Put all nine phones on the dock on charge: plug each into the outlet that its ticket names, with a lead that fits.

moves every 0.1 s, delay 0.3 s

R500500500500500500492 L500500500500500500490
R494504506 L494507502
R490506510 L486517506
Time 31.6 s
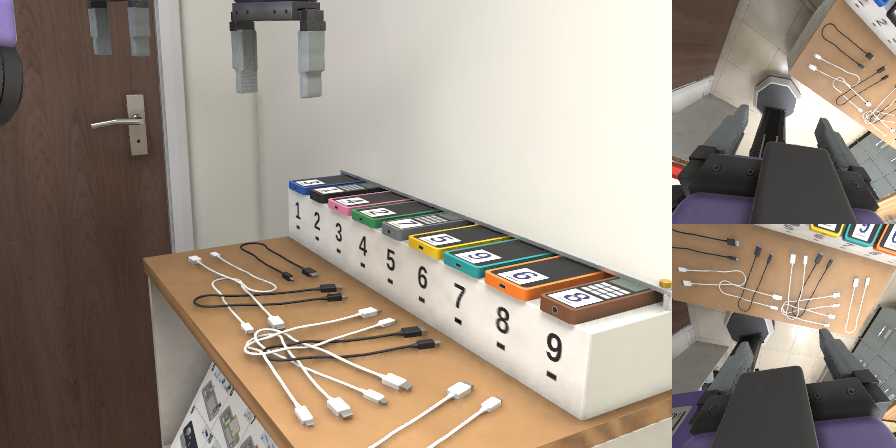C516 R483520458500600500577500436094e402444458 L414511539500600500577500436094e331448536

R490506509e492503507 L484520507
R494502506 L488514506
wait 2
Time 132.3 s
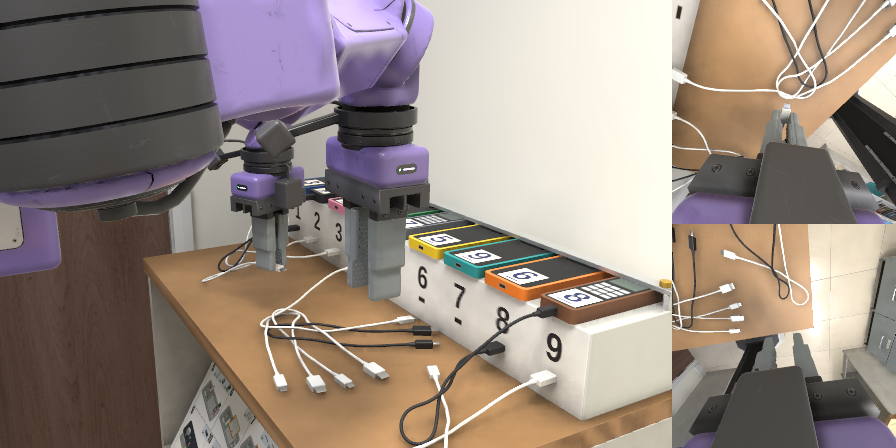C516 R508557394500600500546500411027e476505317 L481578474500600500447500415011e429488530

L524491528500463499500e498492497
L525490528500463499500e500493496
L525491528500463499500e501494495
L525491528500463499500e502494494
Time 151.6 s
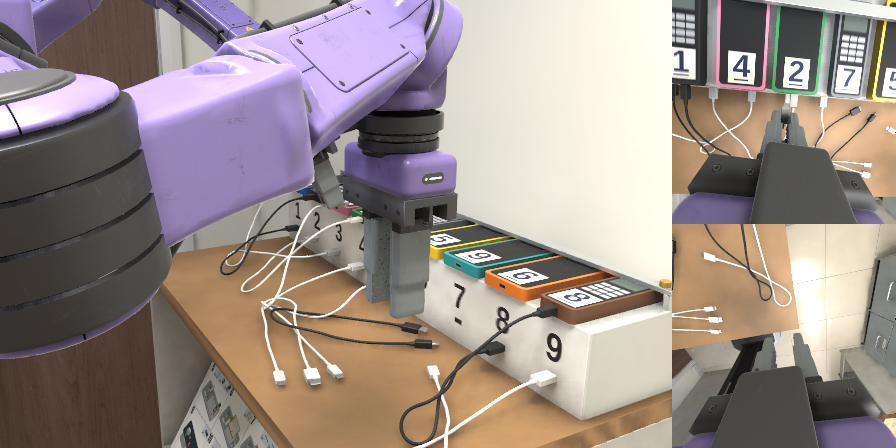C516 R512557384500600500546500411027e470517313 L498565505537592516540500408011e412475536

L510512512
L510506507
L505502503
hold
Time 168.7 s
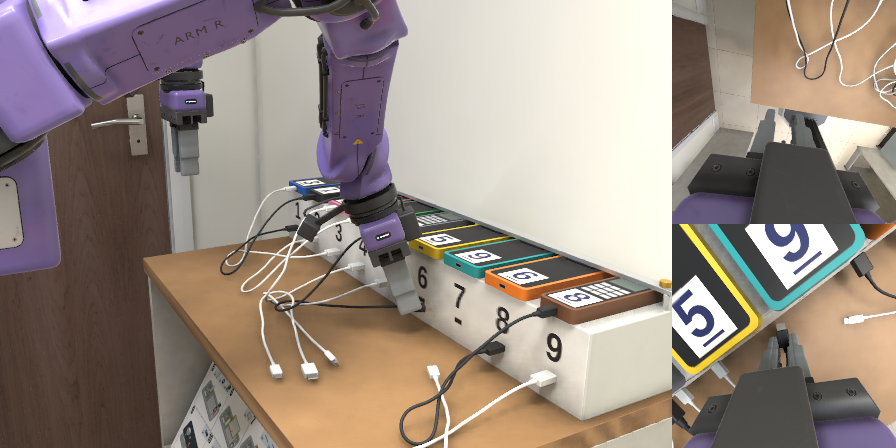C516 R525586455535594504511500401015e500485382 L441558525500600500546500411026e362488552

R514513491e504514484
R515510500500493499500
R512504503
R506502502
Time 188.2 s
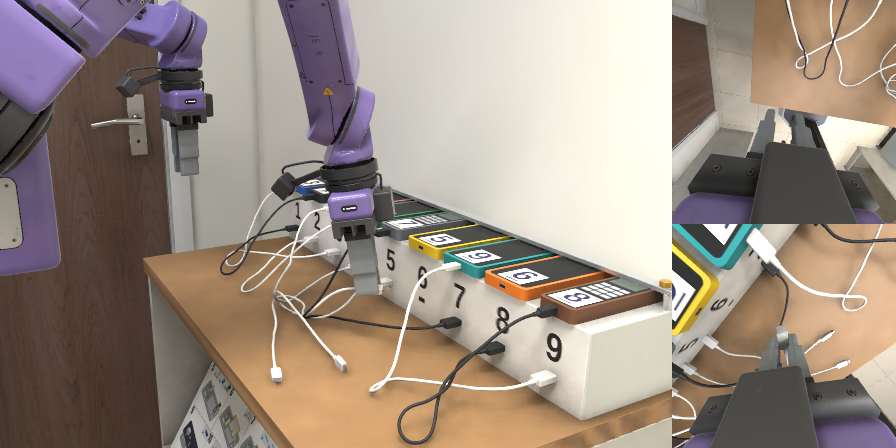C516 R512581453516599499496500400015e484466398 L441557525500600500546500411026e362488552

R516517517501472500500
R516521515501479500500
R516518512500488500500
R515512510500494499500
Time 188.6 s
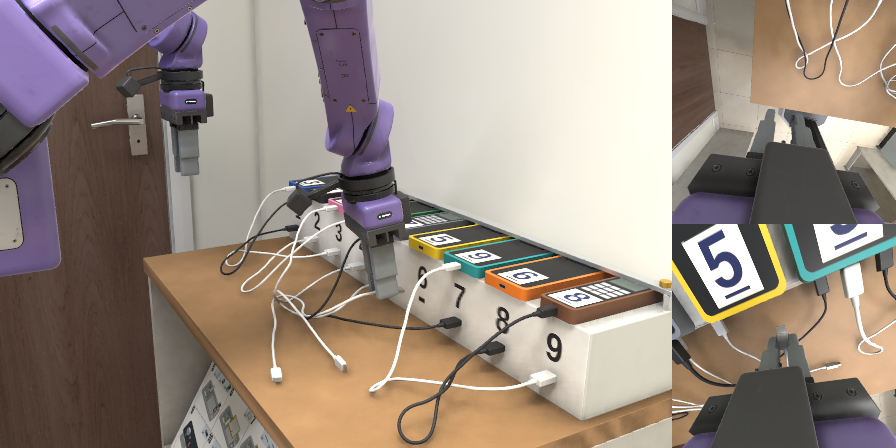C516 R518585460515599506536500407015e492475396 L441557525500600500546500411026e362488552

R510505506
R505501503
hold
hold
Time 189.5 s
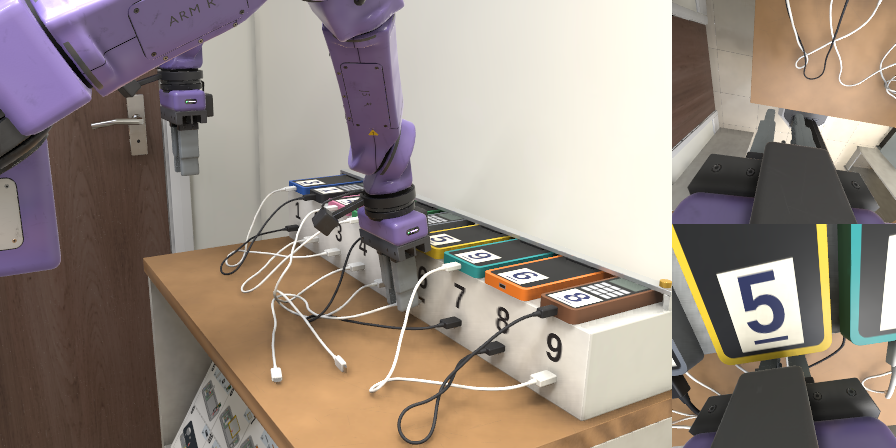C516 R523590464515599508546500411015e495482398 L441558525500600500546500411026e362488552

R509500504
R511500505
R511500505
R512500506e503506500
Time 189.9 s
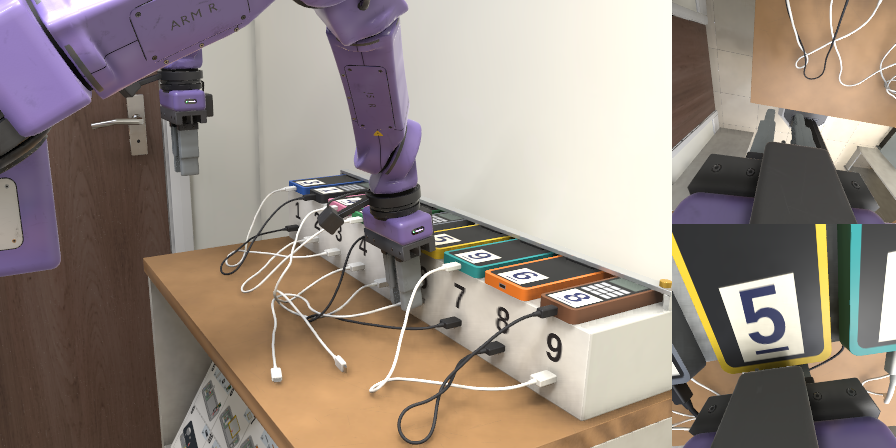C516 R525590464514599507546500411015e496483398 L441557525500600500546500411026e362488552

R510500505
R508500504
R504500501
R499500499
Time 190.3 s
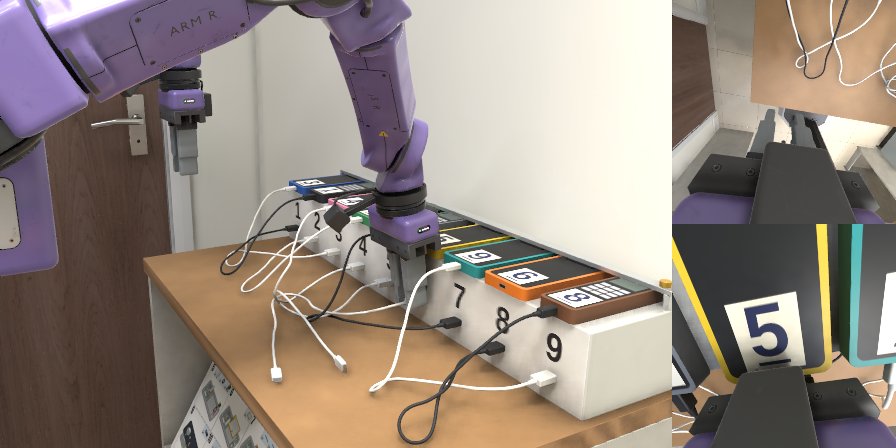C516 R526590465513599507546500411015e497485399 L440557525501600500546500411026e362488552

R498500499
hold
hold
hold
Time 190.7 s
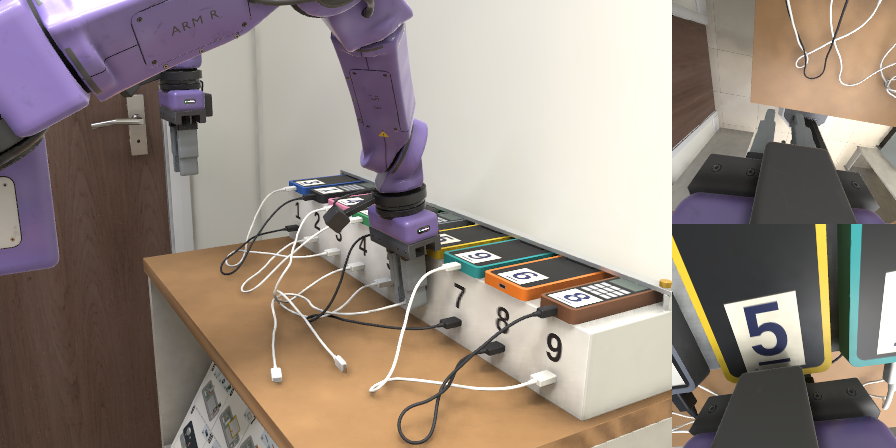C516 R526590465514599508546500411015e496484398 L441558525500600500546500411026e362488552

R499500499500500500515
R498500499500500500512
hold
hold
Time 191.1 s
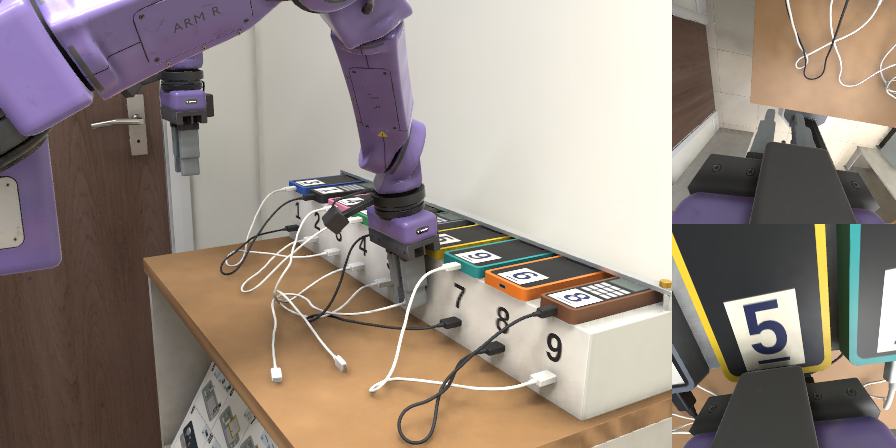C516 R526590465515599508546500411031e496484398 L441558525500600500546500411026e362488552

R500498500
R495487497500502500500
R489476493500504500500
R482471486500513501500e488472488
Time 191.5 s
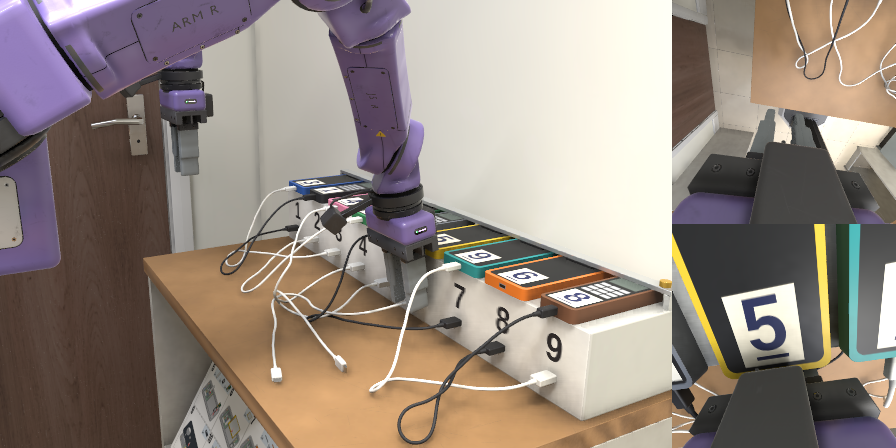C516 R525590465515599508546500411027e496483398 L441558525500600500546500411026e362488552

R477474480500523502500e485470490
R474480476499530504500
R474485475499534504500
R473490474499535504500
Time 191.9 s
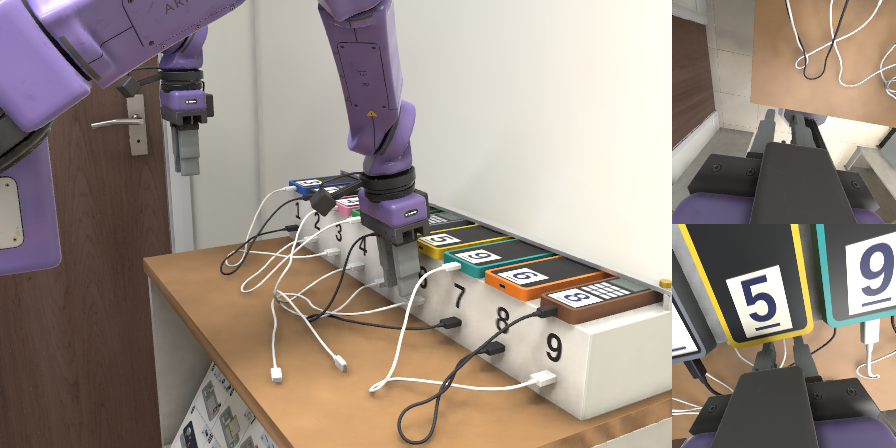C516 R520582461515599506534501406027e493475395 L441558525500600500546500411026e362488552

R472492474500536504500
R471494474500536504500e480477498
R471496473500536504500e481480497
R472499473501536504500e481481497
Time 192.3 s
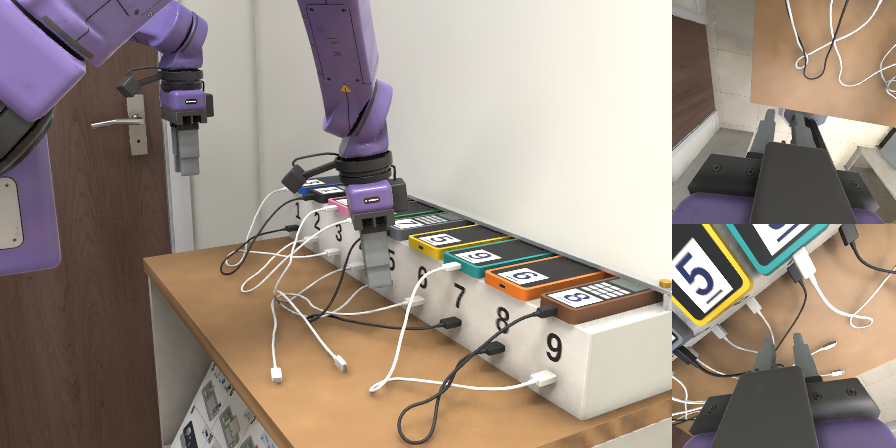C516 R512577453512599501495501400027e485465394 L441558525500600500546500411026e362488552

R472500474501535503500e480482498
R472502474501535503500
R472503475501535503500
R473506475502535503500
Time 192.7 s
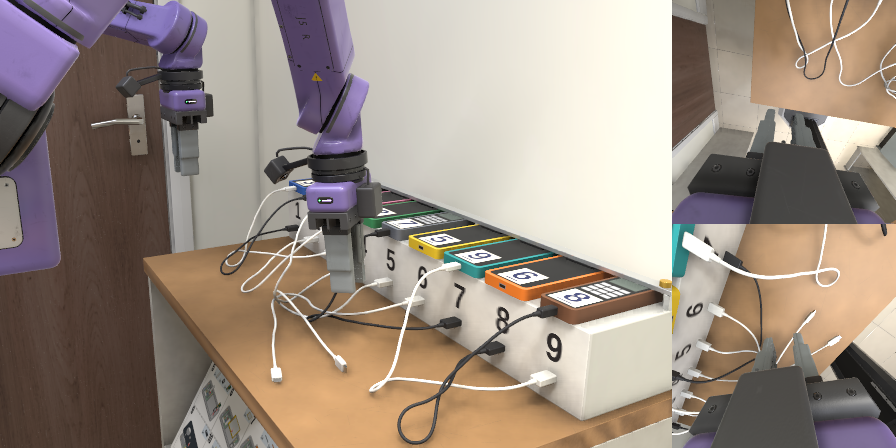C516 R502576443508600498454501411027e478458393 L441558525500600500546500411026e362488552

R473509476502535503497
R474513477502535503500
R476516479502535502500
R479516481502531502500
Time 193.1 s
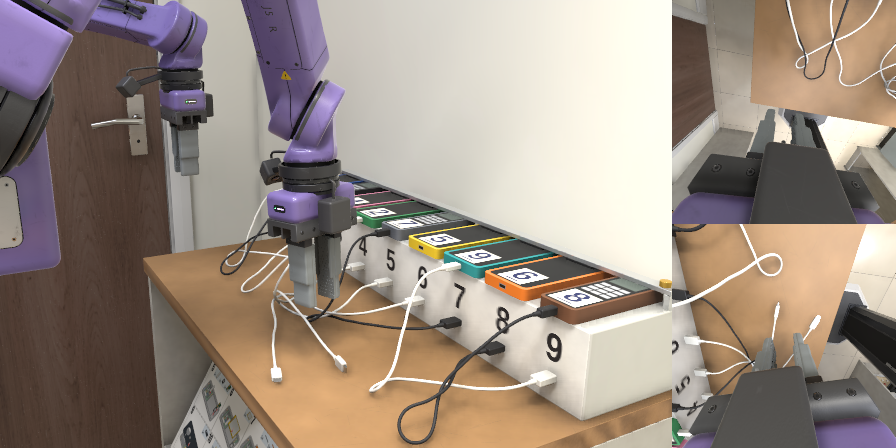C516 R493578435503600498422501437024e472453394 L441558525500600500546500411026e362488552

R482515484502526501500
R488510489501517501500
R494505494501509501497
R498501498500503500497
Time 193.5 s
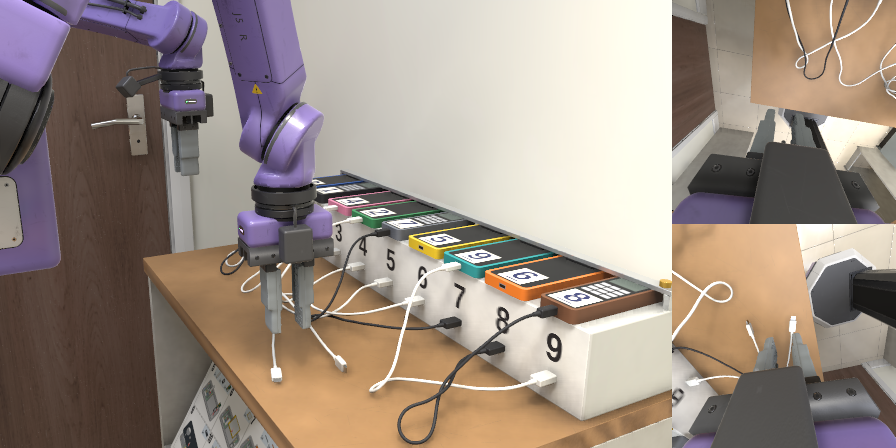C516 R485584428500600499405500470024e468452398 L441558525500600500546500411026e362488552

R499500500500501500497
R500500500500500500500
hold
hold
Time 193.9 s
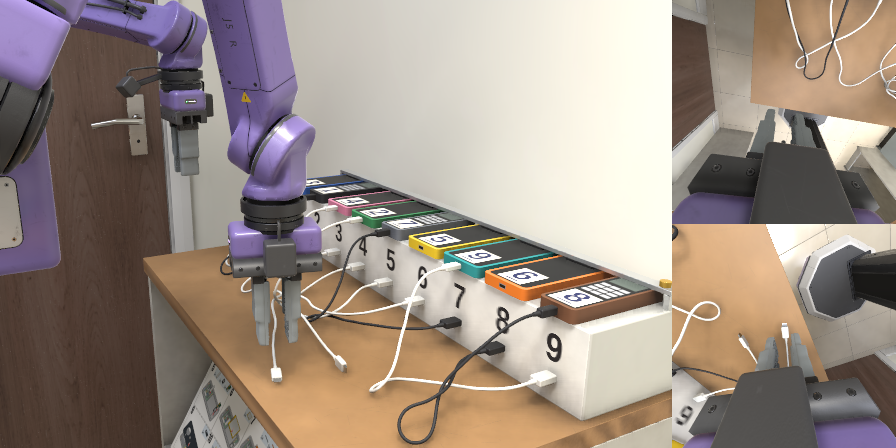C516 R484585427500600500402500478021e467452399 L441558525500600500546500411026e362488552

hold
R499510504500502500500
R498520508500504500500
R497527510500505500500
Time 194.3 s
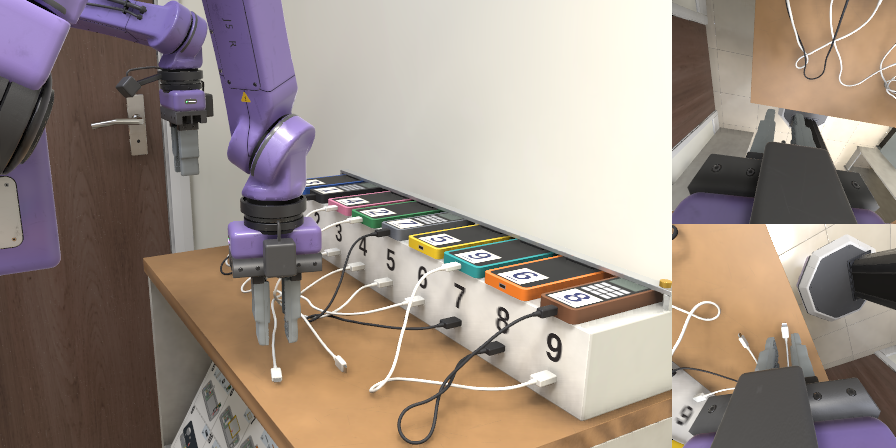C516 R484585427500600500402500478021e467452399 L441558525500600500546500411026e362488552

R498527509500505500500
R498524505
R499519502
hold
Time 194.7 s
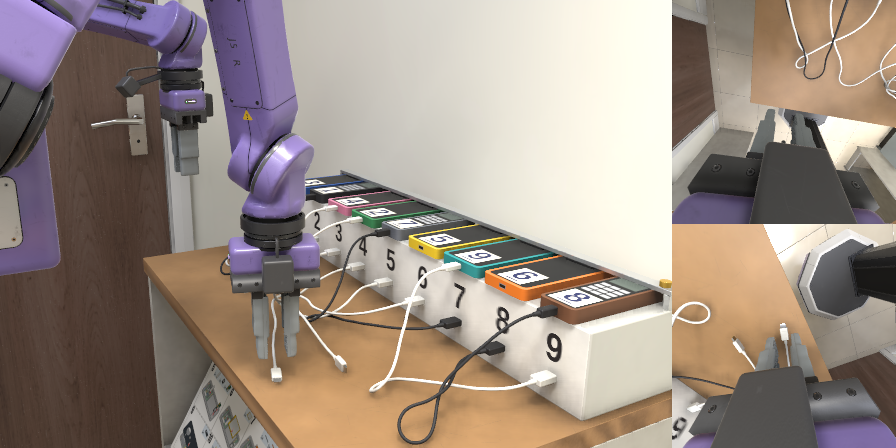C516 R483592430500600500402500483021e469458407 L441558525500600500546500411026e362488552

R500505500
hold
R500500500500500500479
R500500500
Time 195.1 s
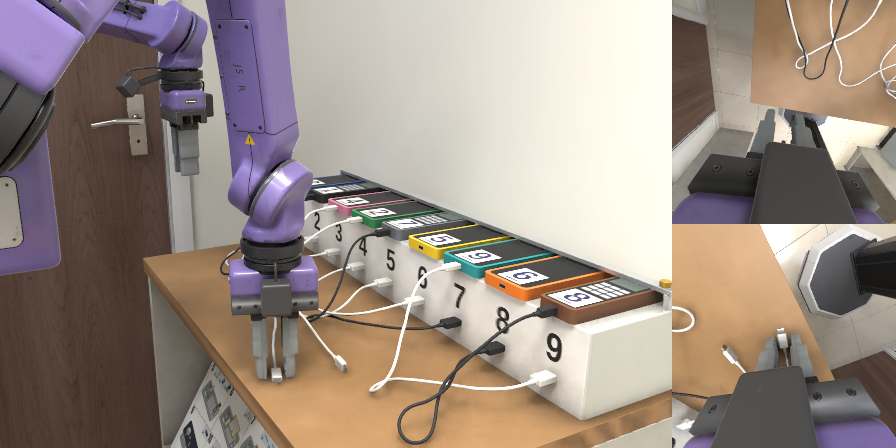C516 R483597430500600500401500484021e471461411 L441557525500600500546500411026e362488552

hold
hold
hold
hold
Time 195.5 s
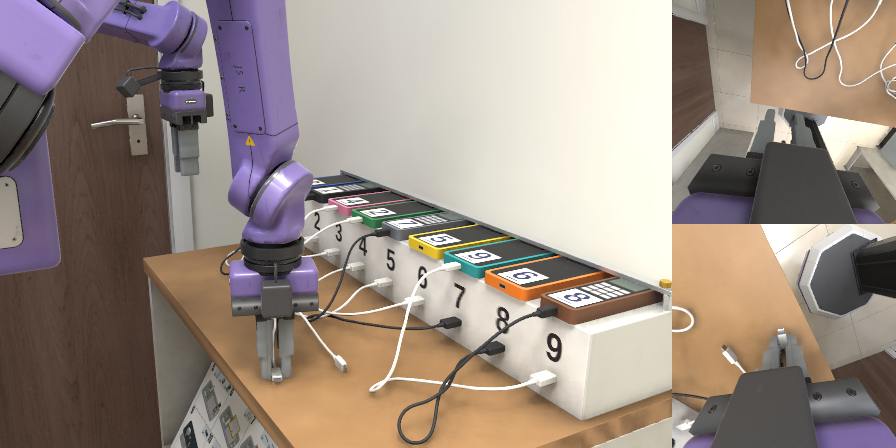C516 R483597430500600500401500484011e471461411 L441558525500600500546500411026e362488552

R500485500e496489487
R501470500e491479475
R506457499500494500500e489472461
R512453498500487500500e492474454
R520459498500477500500e501483453
R528468497499470500500e510492455
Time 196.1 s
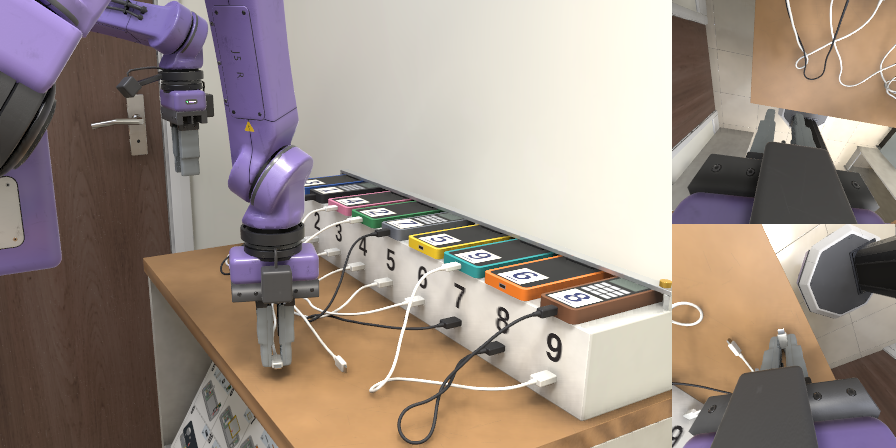C516 R483589430500600500401500483011e469456404 L441558525500600500546500411026e362488552

R532476497499465500500
R534479496499464500500
R535480496500463500500
R535482496500463499500
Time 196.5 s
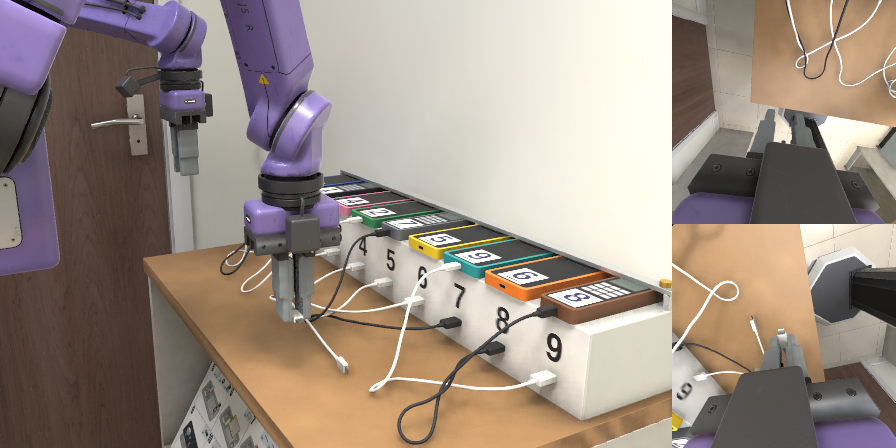C516 R491577430500600500412500453011e471452389 L441558525500600500546500411026e362488552

R535485496500463499500e521514468
R535488496499464499500e522517471
R535492497499466500500
R535495497500467499500
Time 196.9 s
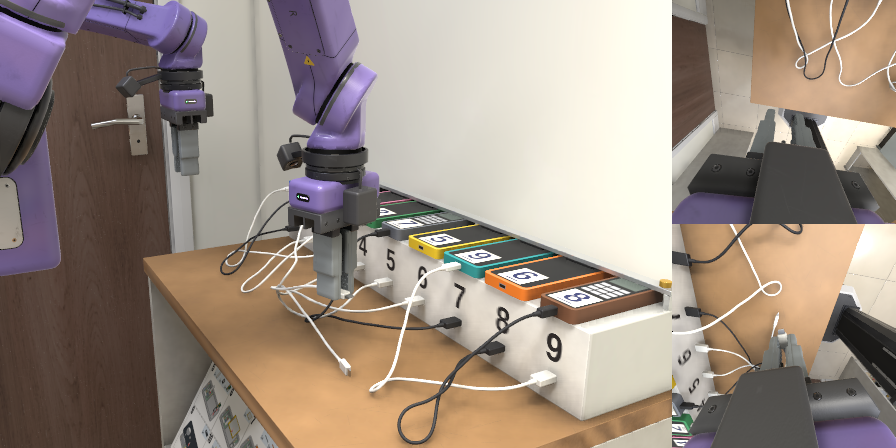C516 R503571429500600500440500420011e478455377 L441557525500600500546500411026e362488552

R535498497500467499500
R536498496500466499500
R537497496500465500500e519525483
R539496496500464500500e518526484
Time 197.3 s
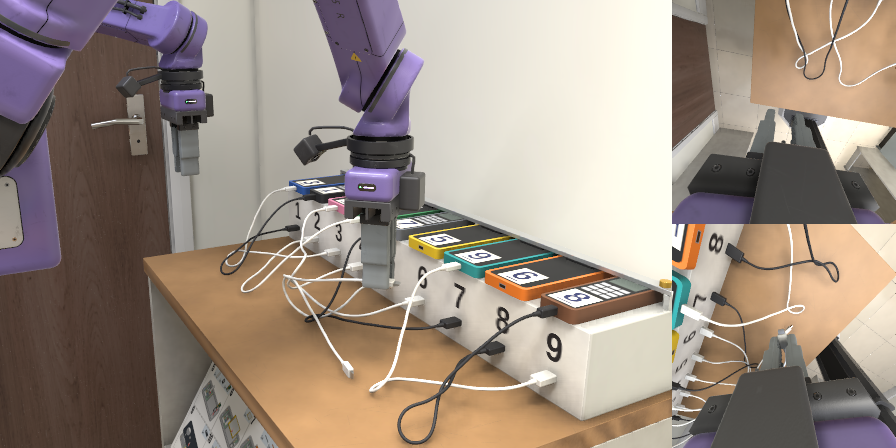C516 R515569428501600500476500403011e485462369 L441558525500600500546500411026e362488552

R539496496500464499500e517526486
R538496496500465499500
R533504498500471499500
R528512501500479499500
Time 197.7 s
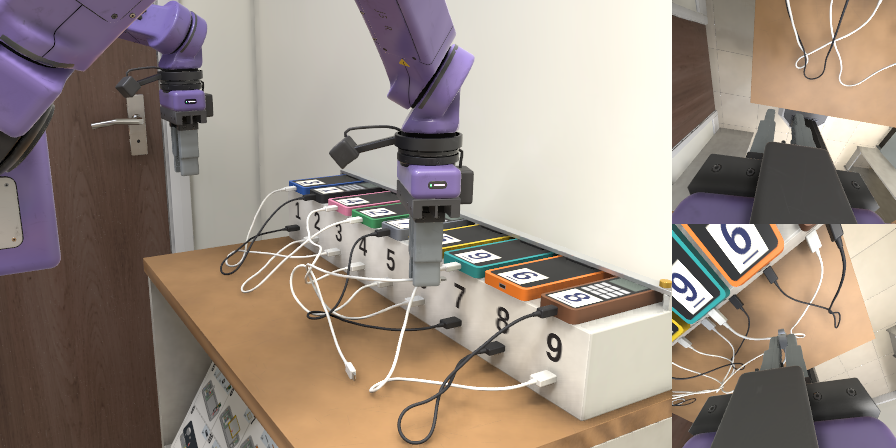C516 R528568427501600500518500402011e491470364 L441558525500600500546500411026e362488552

R523515504500488500500
R519511507
R512506506
hold
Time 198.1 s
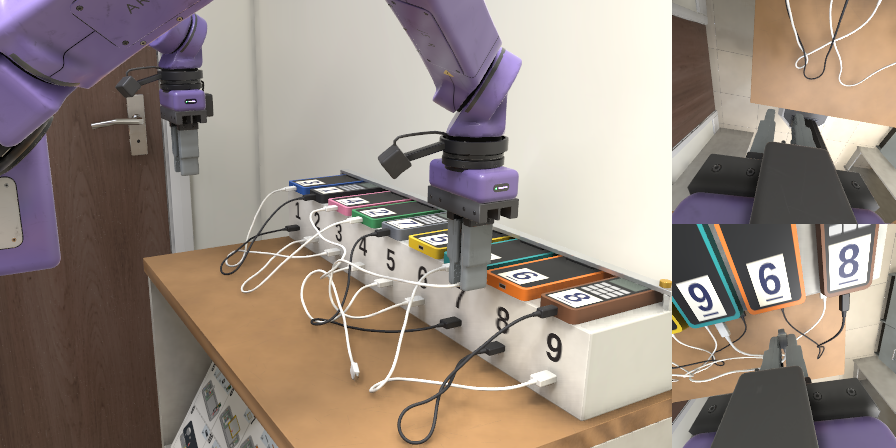C516 R538570427501600500545500411011e496477364 L441557525500600500546500411026e362488552

R501500501501500499500
hold
hold
hold
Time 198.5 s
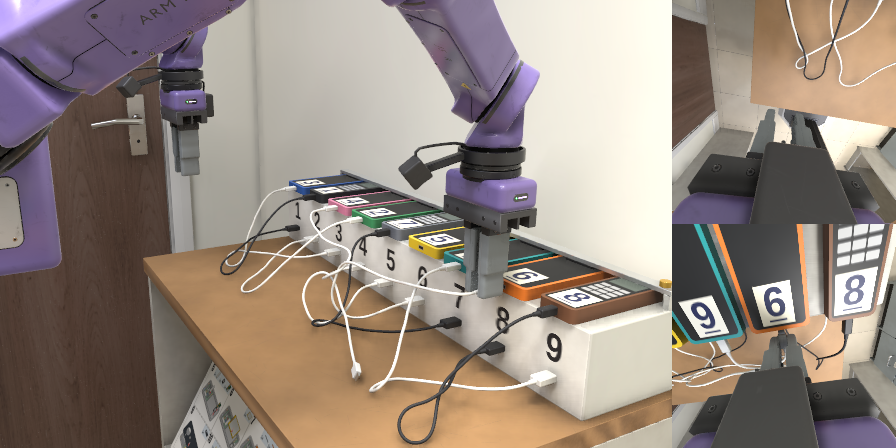C516 R541572428501600501546500411011e497479367 L441558525500600500546500411026e362488552

R502500500
R503500501
R505500502
R506500503
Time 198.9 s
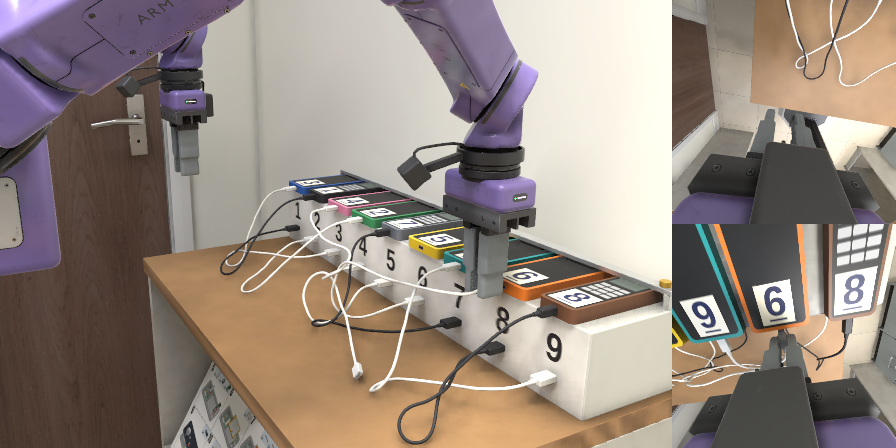C516 R541572428501600501546500411011e497479366 L441558525500600500546500411026e362488552

R509500504
R510500505
R511500505500500499500
R511500505
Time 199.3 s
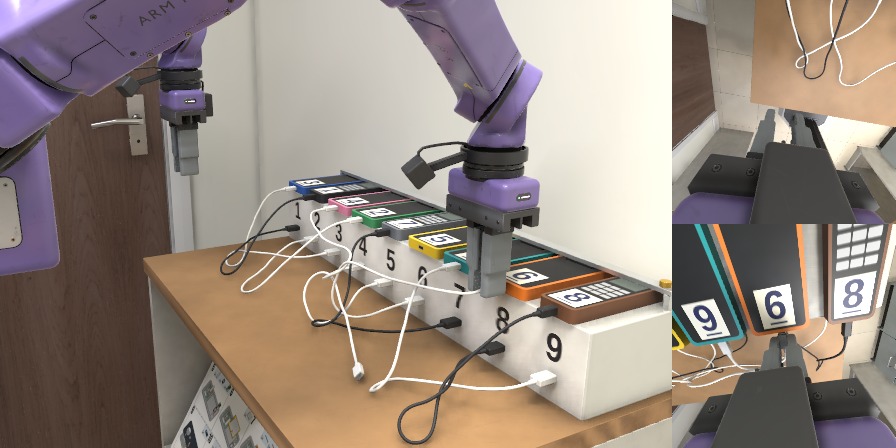C516 R542572429500600501546500411011e498480368 L440557525500600500546500411026e362488552

hold
hold
R504500502
R500500499
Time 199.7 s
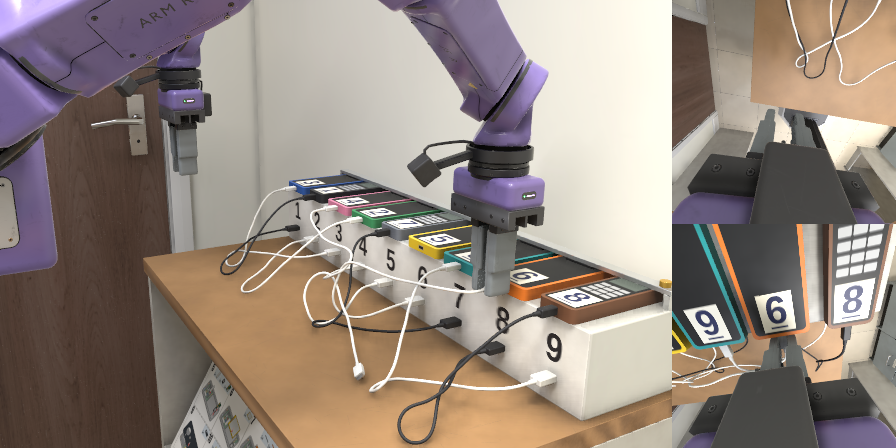C516 R543571429500600500546500411011e498480370 L440557525501600500546500411026e362488552

R499500499
hold
hold
hold
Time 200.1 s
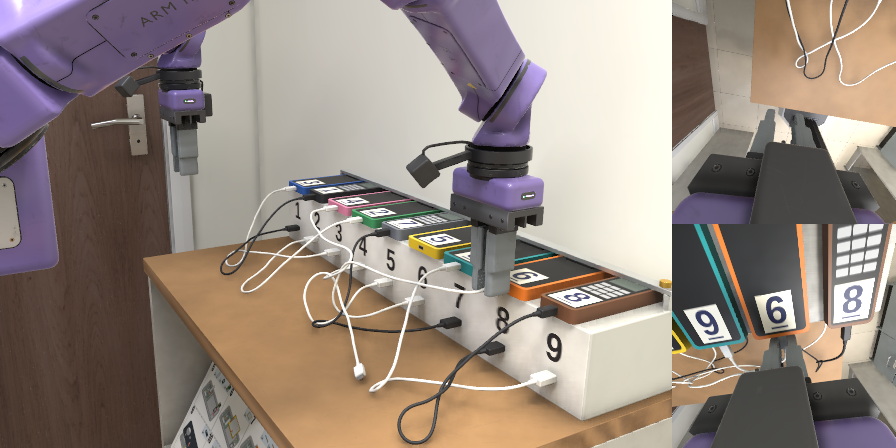C516 R543572429501600500546500411011e498479368 L441557525500600500546500411026e362488552

hold
hold
hold
R499499499
